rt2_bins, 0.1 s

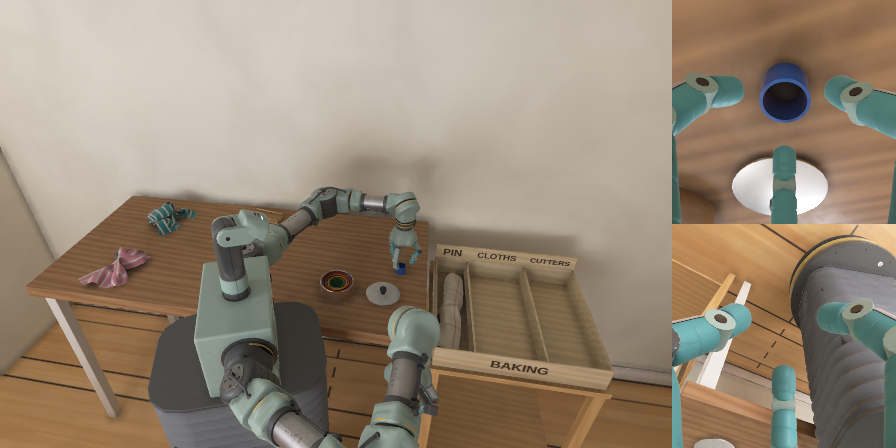R 365 -290 1041, -1 0 -100, -94 35 1, 49, tips 0 -32 146, 28 16 147, -28 16 146. L 571 356 903, 0 0 -100, 98 -18 0, 59, tips 0 38 146, 32 -19 146, -33 -18 146. Base. Camera 141 -808 1880, 14 82 -55, 98 -18 -2

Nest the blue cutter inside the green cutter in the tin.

0 128 128 128 128 128 128 167 128 128 128 128 128 128 128 128 128 128 128 124 128 128 128 149 128 128 128 128 128 128 128 128 128 128 128 128
